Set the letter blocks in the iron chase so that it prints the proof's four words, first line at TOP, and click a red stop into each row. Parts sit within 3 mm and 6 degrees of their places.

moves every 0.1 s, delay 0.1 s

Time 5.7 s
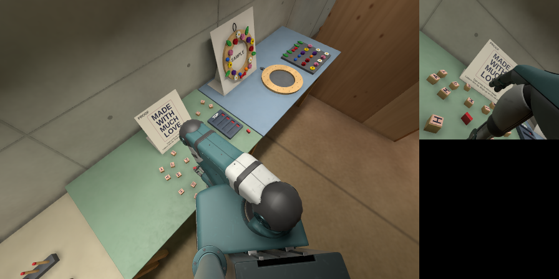C561 R491727319466588534445453569096t515488623i521606624m504606625e486631331

hold
B500500497
B500500488
B500500475
B500500463
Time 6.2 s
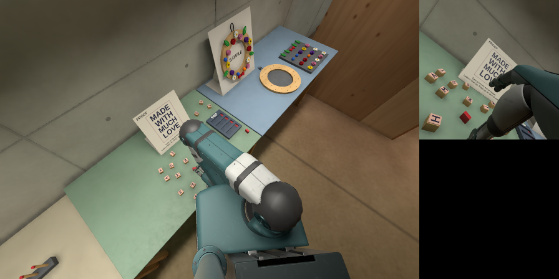C561 R491727319466588534445453569096t515488623i521606624m504606625e486631331

R501500501 B500500453
B500500443
B500500435
B500500429
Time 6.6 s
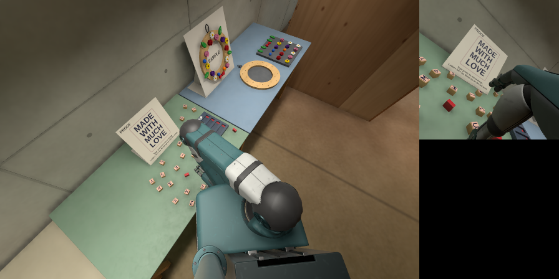C561 R491727319466588534445453569096t515488623i521606624m504606625e486631331

B500500426
B500500423
B500500423
B500500425
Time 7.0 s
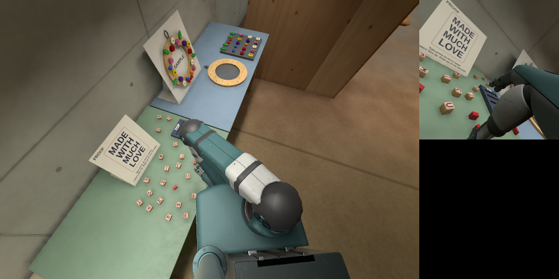C561 R491727319466588534445453569096t515488623i521606624m504606625e484631329

B500500429
B500500434
B500500442
B500500451
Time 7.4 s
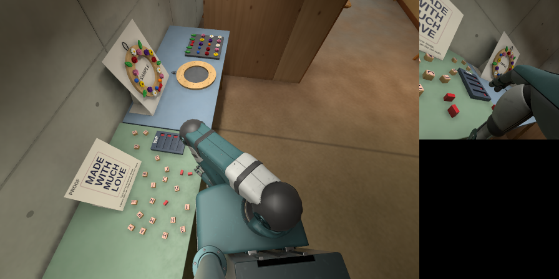C561 R491727319466588534445453569096t515488623i521606624m504606625e484631330

B500500461
B500500473
B500500485
R500500499 B502500495
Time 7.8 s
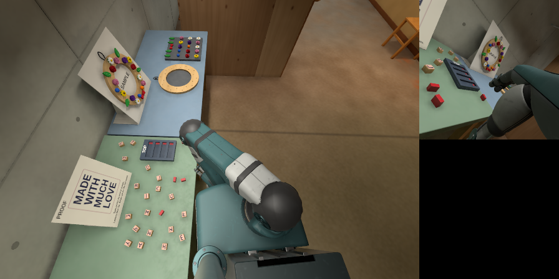C561 R491727319466588534445453569096t515488623i521606624m504606625e485631331

B510500500
B521500501
B533500501
B543500500
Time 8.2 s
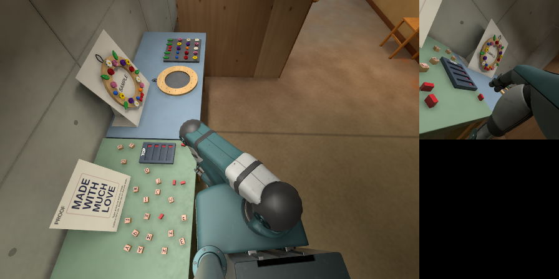C561 R491727320466588534445452569096t515488623i521606624m504606625e486631330

B552500500
B558500500
B563500500
B565500500
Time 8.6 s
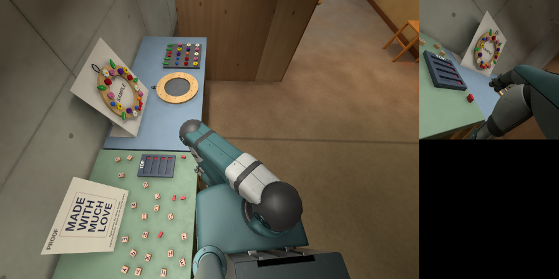C561 R491727319466588534445453569096t515488623i521606624m504606625e486631328

B565500500
B563500500
B558500500
B551500500
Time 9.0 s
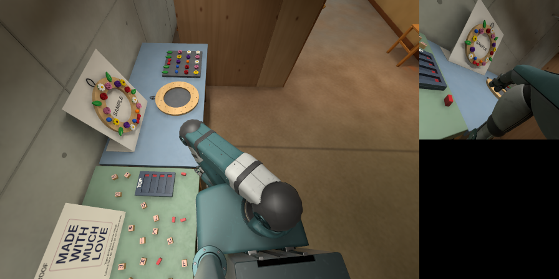C561 R491727319466588534445453569096t515488623i521606624m504606625e486631331

B543500500
B534500500
B522500500
B510500500
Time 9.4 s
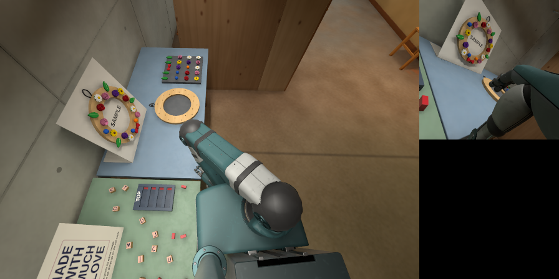C561 R491727319466588533445453569096t515488623i521606624m504606625e486631329

R500499498 B502500504
B499500511
B499500521
B500500530
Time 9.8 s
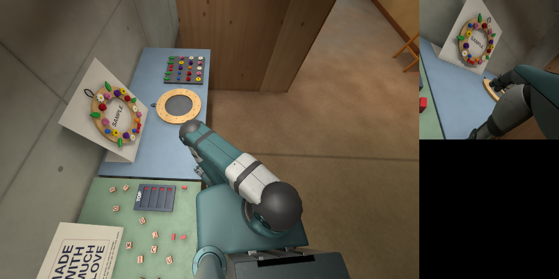C561 R491727319466588534445453569096t515488623i521606624m504606625e486631332

B500500539
B500500547
B500500554
B500500560
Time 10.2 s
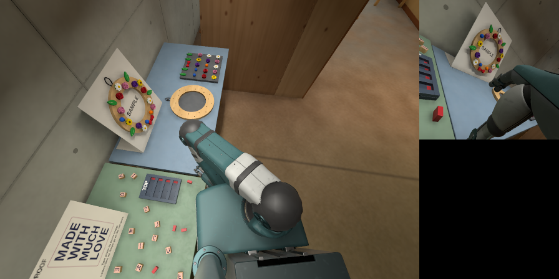C561 R491727319466588534445453569096t515488623i521606624m504606625e487631332

R500500500 B500500566
B500500572
B500500576
B500500579
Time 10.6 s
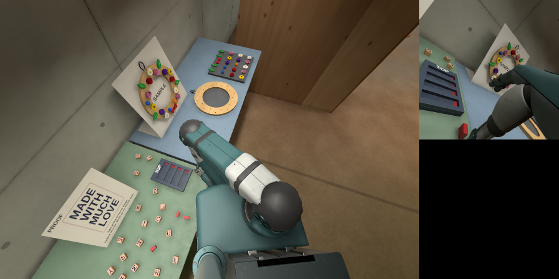C561 R491727319466588534445453569096t515488623i521606624m504606625e488631332

B500500580
B500500581
R499500499 B500500581
B500500581
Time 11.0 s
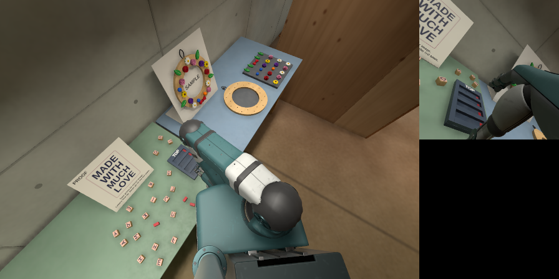C561 R491727319466588534445453569096t515488623i521606624m504606625e486631331

R500500500500500500500 B500500577
B500500573
B500500569
B500500564
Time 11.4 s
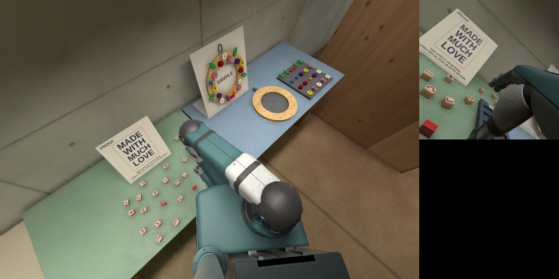C561 R490727319466588533445453569096t515488623i521606624m504606625e488631332

B500500557
B500500550
B500500543
B500500535
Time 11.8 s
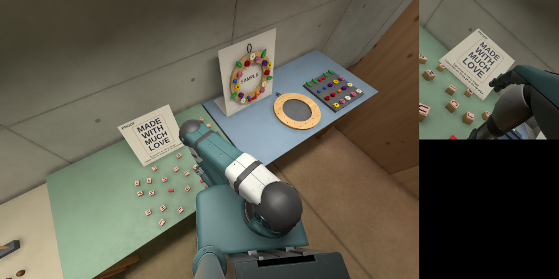C561 R491727319466588533445453569096t515488623i521606624m504606625e487631332

B500500525
R501500500 B500500515
R501500501 B500500507
hold
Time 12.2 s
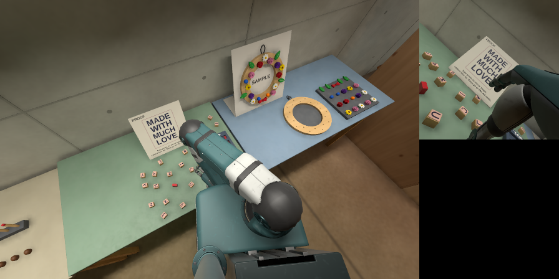C561 R491727319466588533445453569096t515488623i521606624m504606625e486631331

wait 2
Rm500499500
Ri498500500m500488501
Ri496500500m500457488
Ri495500500m501442464
Rm502456455
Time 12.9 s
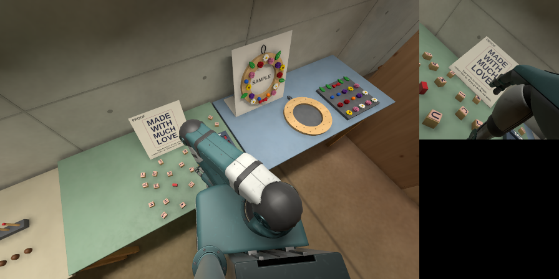C561 R491727319466588534445453569094t515488623i519606624m504589625e486631331

Ri498500500m502480465
Rm501495485
Rm500498493
R500500500m500500495
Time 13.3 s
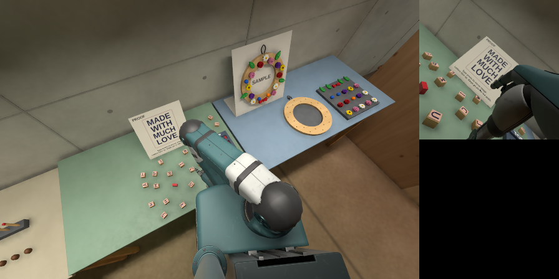C561 R491727319466588534445453569072t515488623i516605624m506544579e486631331

R500499501500500499500t500510501i499490501m500500496
R499497504500499496500t500512501i499489501
R498493508499498492500t500514501i500486501
R497489512498497488500t500512500i500487500
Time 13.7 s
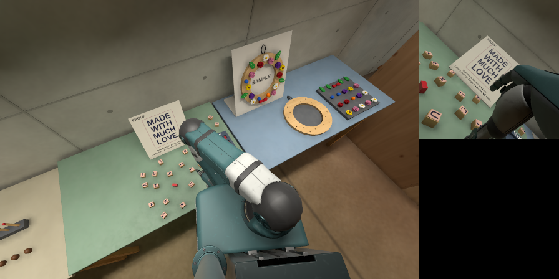C561 R490726320468589533443454568059t515496624i515596625m506544574e486629331

R497486516497496485500t500513500i500487500
R497485518497495483500t500513500i500488500
R497484518497494483500t500512500i500494500
R497484518496494483500t500503500i500495500
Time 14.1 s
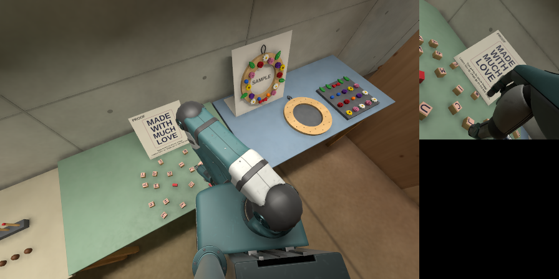C561 R490722325483594530433467567039t515509624i515583625m506544574e486608334

R497484518495493483500t500502500i500496500
R497484519495493484500t500502500i500496500
R497484519495492484500t500503500
R497485518494491485500t500504499i500495499
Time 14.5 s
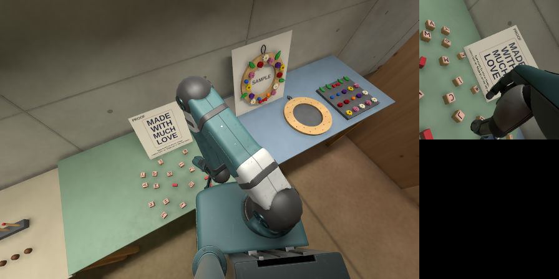C561 R489715334507597523420492560028t515516624i515575625m506544574e492582332

R497485518494491485500t500502500i500499500
R497485519493491485500
R498485518492490486500
R498485518492490487500i500501500
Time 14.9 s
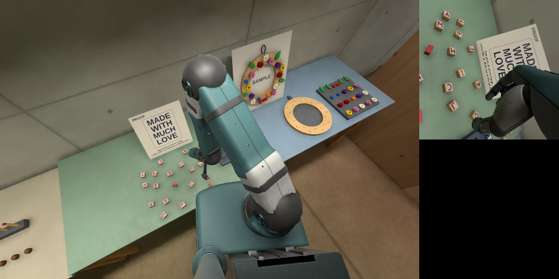C561 R488708342526595517413515548024t515519624i515573625m506543574e499565326

R497485518492489488500
R497485518492489488500
R498485519491489488500
R498486518490489489500
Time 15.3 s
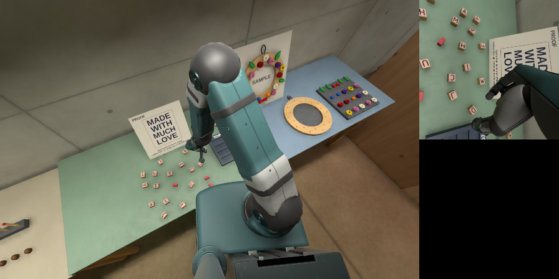C561 R488702349542590512412537530024t515519624i515574625m506543574e503557322

R498486518490488490500
R498486518490488490500
R498486518490488491500
R498486518489488492500
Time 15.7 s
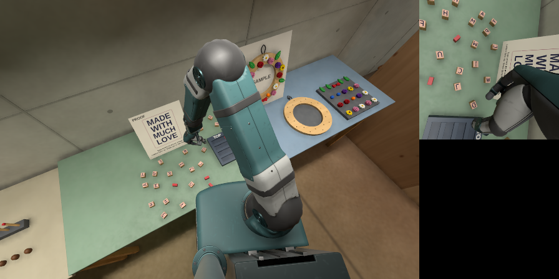C561 R487695357554584508416553508025t515519624i515574625m506543574e505556322

R499486518489488492500
R499486517489489493500
R498488515490491495500
R499492510493493496500
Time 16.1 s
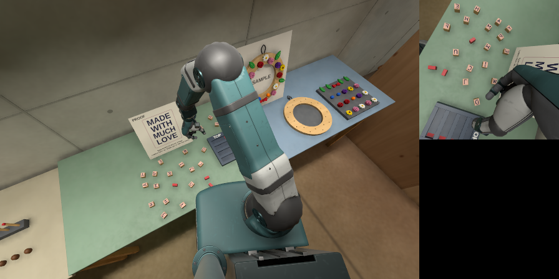C561 R487689365562578506423562484025t515519624i515574625m506543574e505559325

R500495505496496498500
R500498502
hold
hold
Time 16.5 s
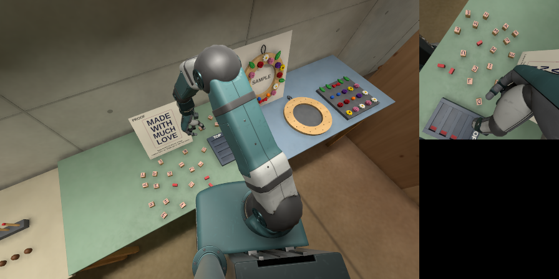C561 R487686368564576504427563474025t515519624i515574625m506543574e504562327

R499497499500506499500
R498491500501514498500
R497483501502526497500
R497478501503536496500
